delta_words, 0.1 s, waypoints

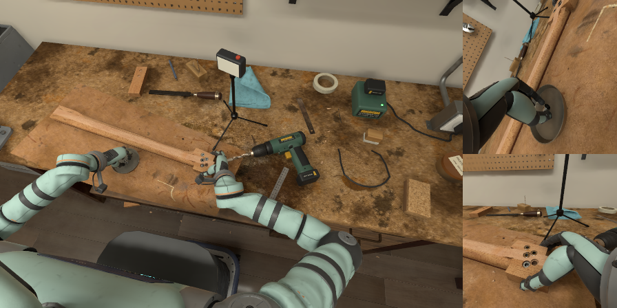R -106 724 332, -64 71 30, 42 -1 91, 67, tips 12 0 105, 17 79 106, 3 79 105. L -398 734 352, -13 98 18, -63 6 -78, 8, tips 12 -25 104, 13 -54 105, 5 -36 62. Base. Camera 750, -3 89 45, 100 4 0

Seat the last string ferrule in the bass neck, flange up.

R up 1 cw 1 close 15t502526499i500481500m500490499 L down 1 open 1t500500500i500501500m500500499 B500501500
